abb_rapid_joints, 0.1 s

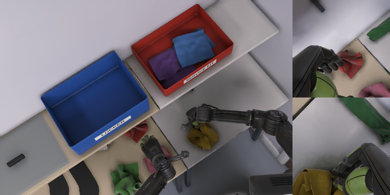R joints 51 16 -64 75 37 -81 52, 525 -60 34, -33 0 -94, 94 -2 -33, 0, tips 16 38 125, 25 52 126, 5 51 127, -13 47 121, -27 49 109. L joints 89 52 -111 120 26 -59 88, 509 174 171, 21 -2 -98, -97 10 -21, 63, tips 15 -8 124, 21 -85 125, 4 -85 125, -13 -86 121, -28 -88 109. Torso joints 468. Base. Camera 50 321 1932, 36 -13 -92, -55 -83 -10
T_ROB_R: MoveAbsJ [51.1,16.0,-63.9,75.4,36.7,-80.6,51.9], vmax, fine, tool0;
T_ROB_R: g_MoveTo 0.0;
T_ROB_R: Set_thumb [16.0,37.8,124.6];
T_ROB_R: Set_index [25.1,51.7,126.0];
T_ROB_R: Set_middle [5.2,51.1,127.0];
T_ROB_R: Set_ring [-12.8,47.4,121.2];
T_ROB_R: Set_little [-27.5,48.8,109.4];
T_ROB_L: MoveAbsJ [89.3,51.5,-110.6,119.6,26.0,-59.0,87.5], vmax, fine, tool0;
T_ROB_L: g_MoveTo 62.7;
T_ROB_L: Set_thumb [14.7,-7.6,124.2];
T_ROB_L: Set_index [21.0,-85.2,125.3];
T_ROB_L: Set_middle [4.0,-85.5,125.5];
T_ROB_L: Set_ring [-12.7,-86.2,121.2];
T_ROB_L: Set_little [-27.6,-88.2,109.1];
Set_torso [468.0];
Set_base [0.0,0.0,0.0];

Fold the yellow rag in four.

T_ROB_R: MoveAbsJ [51.6,14.6,-63.8,71.6,37.2,-79.2,50.2], vmax, fine, tool0;
T_ROB_R: Set_thumb [18.9,68.1,110.1];
T_ROB_R: Set_index [19.2,35.3,117.8];
T_ROB_R: Set_middle [4.7,39.5,120.9];
T_ROB_R: Set_ring [-12.7,47.6,121.5];
T_ROB_R: Set_little [-27.5,49.3,109.4];
T_ROB_L: g_MoveTo 62.8;
T_ROB_L: Set_thumb [14.8,-7.7,124.2];
T_ROB_L: Set_index [21.0,-85.8,125.3];
T_ROB_L: Set_middle [4.0,-85.1,124.7];
T_ROB_L: Set_little [-27.2,-87.7,109.3];
Set_base [0.1,0.0,0.0];
